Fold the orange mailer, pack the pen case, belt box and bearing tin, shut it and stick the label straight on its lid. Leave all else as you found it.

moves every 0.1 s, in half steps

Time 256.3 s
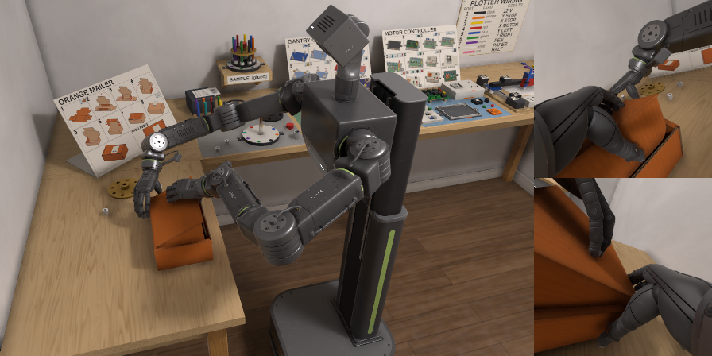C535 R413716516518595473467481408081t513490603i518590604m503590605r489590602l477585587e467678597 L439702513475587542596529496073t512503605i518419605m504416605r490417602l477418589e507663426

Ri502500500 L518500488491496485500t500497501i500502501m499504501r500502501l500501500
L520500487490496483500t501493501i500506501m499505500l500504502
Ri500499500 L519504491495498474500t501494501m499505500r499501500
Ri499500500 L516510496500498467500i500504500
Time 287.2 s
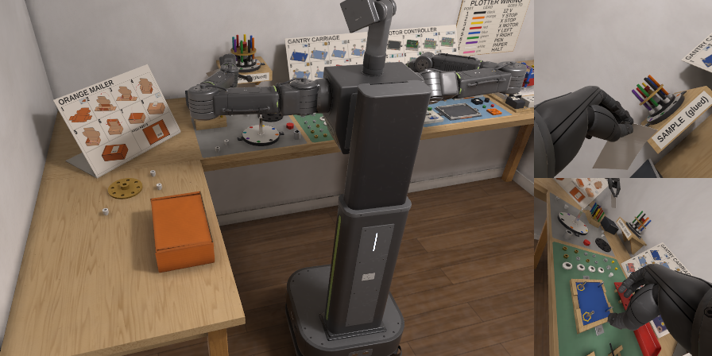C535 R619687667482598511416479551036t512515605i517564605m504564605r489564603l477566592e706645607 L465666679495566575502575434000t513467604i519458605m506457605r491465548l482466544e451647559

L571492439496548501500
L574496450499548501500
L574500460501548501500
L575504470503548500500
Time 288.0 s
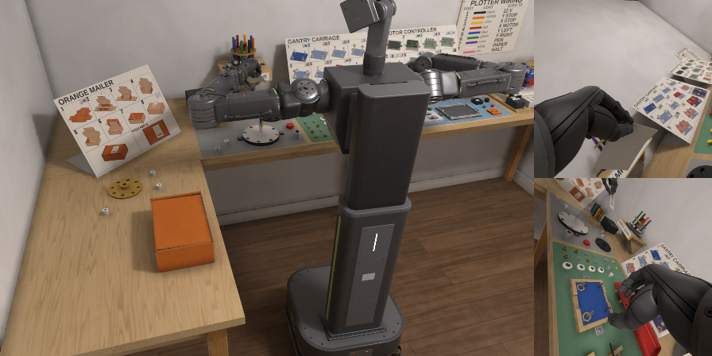C535 R619687667483598511416480551036t512515605i517564605m504564605r489564603l477566592e706645607 L492668669536563569466577447000t513467604i519458605m506457605r491465548l482466544e452652554

L577518509512546495500
L577518511512546495500t500495499i500503499
Re500498500 L576518513513544494500r500500501l500500501e497472586
L576518513512544492500e499482592
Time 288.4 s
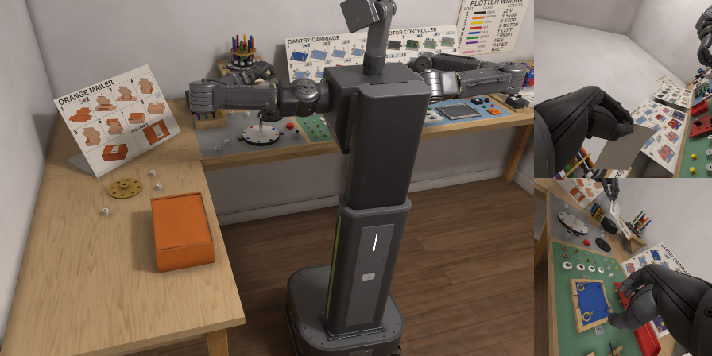C535 R619687667482598511416479551036t512515605i517564605m504564605r489564603l477566592e706645607 L506670671555557561456582463000t513467605i520458605m506457606r491465549l482466544e451646567

L565516509509536492500i499502499e503496578
L539508505506522495500
L517502501
hold
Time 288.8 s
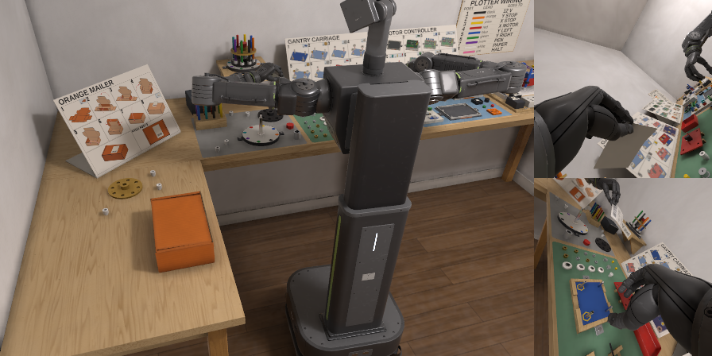C535 R619687667482598511416479551036t512515605i517564605m504564605r489564603l477566592e706645606 L513672672564553555455584472000t513467605i520458605m506457606r491465549l481465545e451645576

hold
hold
hold
hold
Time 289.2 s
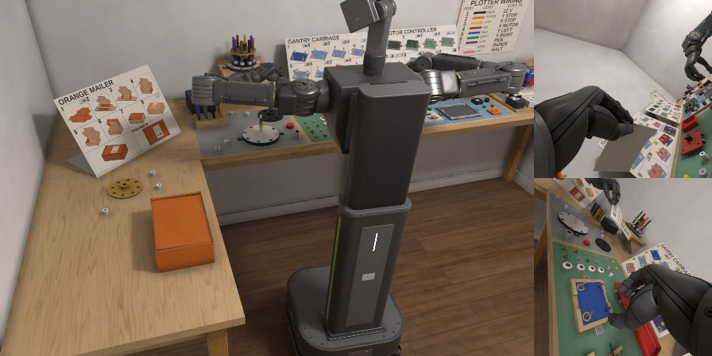C535 R619687667482598511416479551036t512515605i517564605m504564605r489564603l477566592e706645607 L513672672564553555455584472000t513467605i520458605m506457606r491465549l481465545e451645576

B500501503
B500502510
B501503519
B501504527
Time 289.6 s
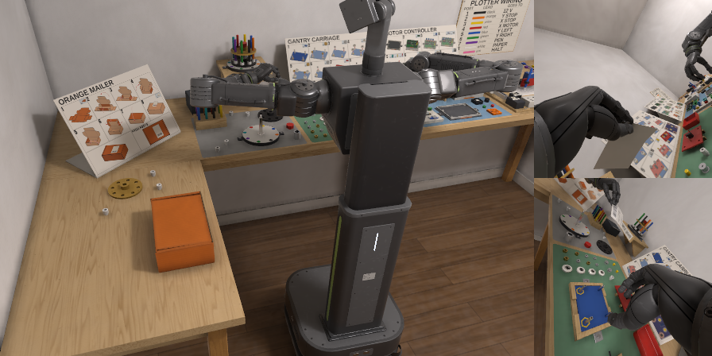C535 R615687668482598510414479547036t512515605i517564605m504564605r489564603l477566592e704645610 L508672669562553557456584470000t513467605i520458605m506457606r491465549l481465545e450645573

B501505534
B501507541
B501508548
B501509555
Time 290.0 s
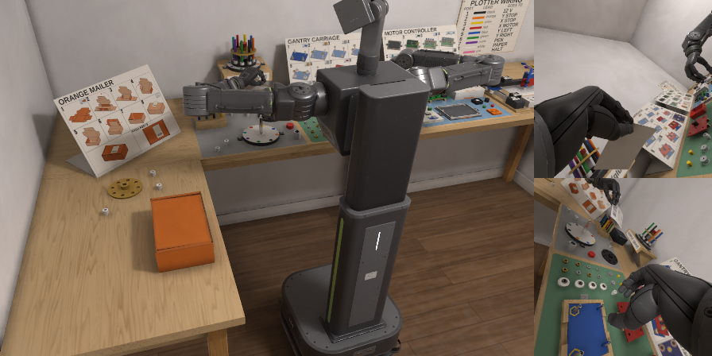C535 R598687672481598508409479537036t512515605i517564605m504564605r489564603l477566592e695645623 L493672659555553565460584465000t513467605i520458605m506457606r491465549l481465545e447645557

B501510561
B501511567
B501512572
B501513576
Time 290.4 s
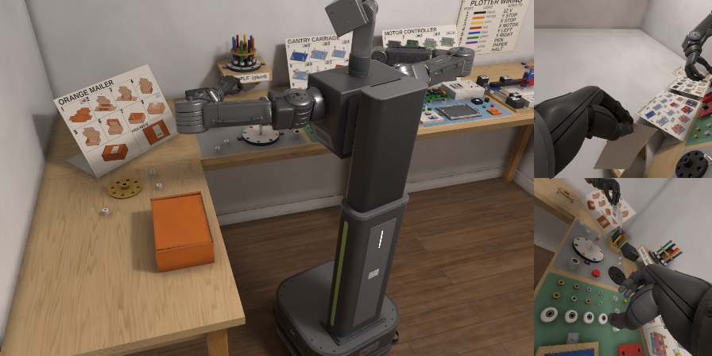C535 R571687672480598504404479518036t512515605i517564605m504564605r489564603l477566592e677645643 L470672639541553574467584457000t513467605i520458605m506457606r491465549l481465545e446645531

B502514579
B502514583
B502514585
B501514587
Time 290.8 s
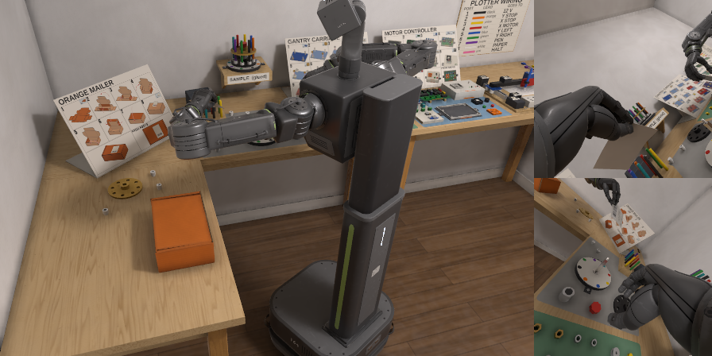C535 R539687665480598499402480494036t512515605i517564605m504564605r489564603l477566592e649645662 L449672609522553582479584451000t513467605i520458605m506457606r491465549l481465545e451645499

B501514587
B501515588
B501515587
L502500498t501495498l501501501 B501514586
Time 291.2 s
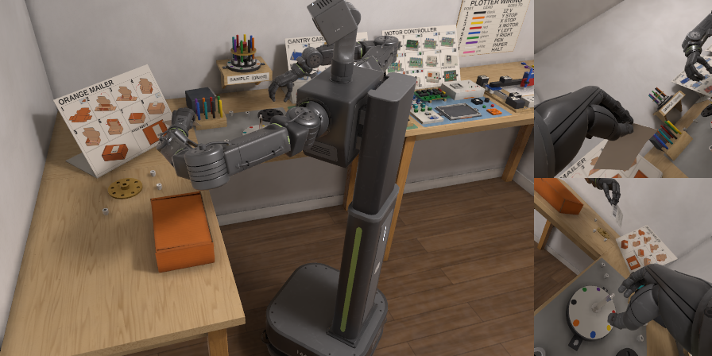C535 R508687650481598494407480470036t512515605i517564605m504564605r489564603l477566592e615645674 L435672573501553585492584447000t513467605i520458605m506457606r491465549l481466545e464645467

B502514584
B502513581
B501513578
B501512573
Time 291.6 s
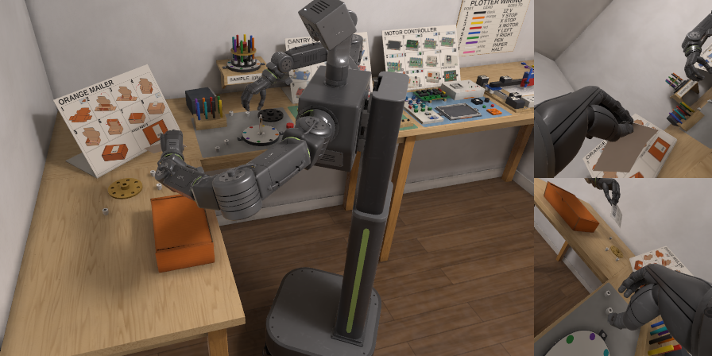C535 R484687630483598489416480449036t512515605i517564605m504564605r489564603l477566592e582645678 L431672538481553583504584447000t513467604i520458605m506457605r491465550l482466545e484645441

B501512569
B501511563
B501510558
B502508551
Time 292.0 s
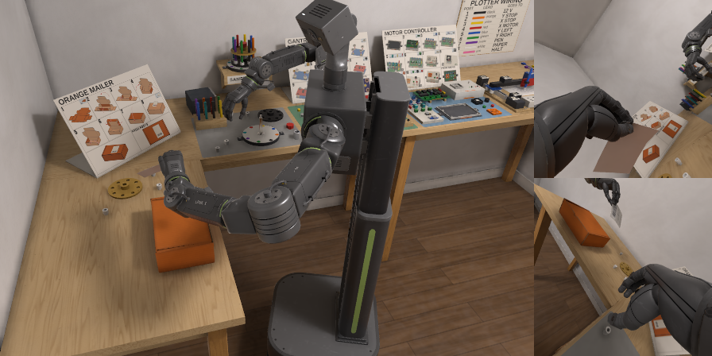C535 R469687610485598487427480435036t512515605i517564605m504564605r489564603l477566592e556645675 L434672510467553578513584448000t513467604i520458605m506457605r491465550l482466545e504645424

B501507545
B501506537
B501505530
B501503522
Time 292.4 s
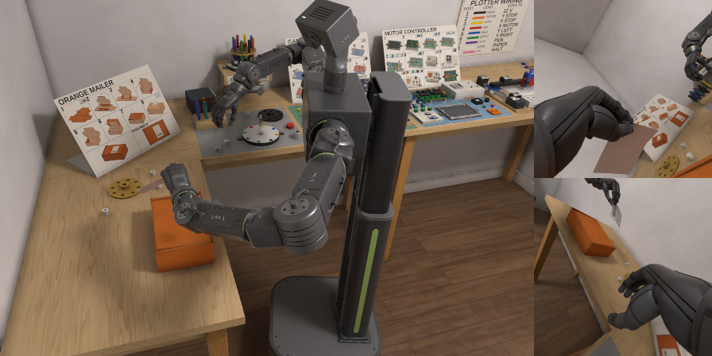C535 R462687598486598485434480428036t512515605i517564605m504564605r489564603l477566592e540645671 L437672495459553574519584450000t513467604i520458605m506458605r491465550l482466545e517645416

B500502514
B500501506
hold
hold
